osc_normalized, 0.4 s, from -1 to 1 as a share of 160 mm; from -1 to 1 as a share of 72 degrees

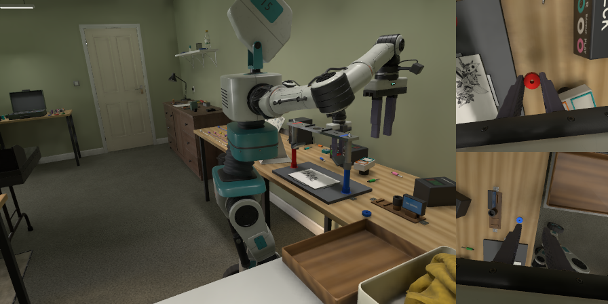R 368 -401 332, 0 0 -100, -97 -24 0, 42. L 528 131 84, 1 0 -100, 97 24 1, 31. Base. Camera -240 -1207 576, 13 95 -29, 98 -16 -7

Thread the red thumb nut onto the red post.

[0.000, 0.000, 0.000, 0.000, 0.000, 0.000, 0.35, -0.130, 0.066, 0.555, 0.000, 0.000, 0.000, 1.00, 0.000, 0.000, 0.000]
